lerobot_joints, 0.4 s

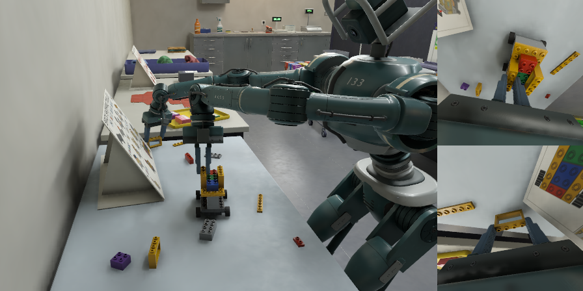R joints 85 33 -99 25 -98 69 57, 643 -507 45, 17 -29 -94, 87 49 1, 62. L joints 97 -3 -101 63 90 -100 -33, 515 6 118, 5 34 -94, -99 12 -1, 14. Torso joints 297. Base. Camera 642 894 533, -18 -92 -36, -98 19 0
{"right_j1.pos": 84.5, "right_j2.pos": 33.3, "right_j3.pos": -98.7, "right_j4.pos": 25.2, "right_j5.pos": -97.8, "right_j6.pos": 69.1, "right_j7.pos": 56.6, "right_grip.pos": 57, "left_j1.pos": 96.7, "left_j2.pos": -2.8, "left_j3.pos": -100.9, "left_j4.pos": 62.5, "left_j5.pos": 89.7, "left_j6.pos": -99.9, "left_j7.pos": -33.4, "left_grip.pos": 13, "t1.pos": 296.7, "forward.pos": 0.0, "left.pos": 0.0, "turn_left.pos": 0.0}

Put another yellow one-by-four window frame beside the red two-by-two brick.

{"right_j1.pos": 84.3, "right_j2.pos": 32.9, "right_j3.pos": -98.5, "right_j4.pos": 24.2, "right_j5.pos": -97.5, "right_j6.pos": 69.0, "right_j7.pos": 56.0, "right_grip.pos": 48, "left_j1.pos": 96.5, "left_j2.pos": -2.3, "left_j3.pos": -100.8, "left_j4.pos": 63.0, "left_j5.pos": 89.8, "left_j6.pos": -99.7, "left_j7.pos": -33.4, "left_grip.pos": 0, "t1.pos": 295.8, "forward.pos": 0.0, "left.pos": 0.0, "turn_left.pos": 0.0}
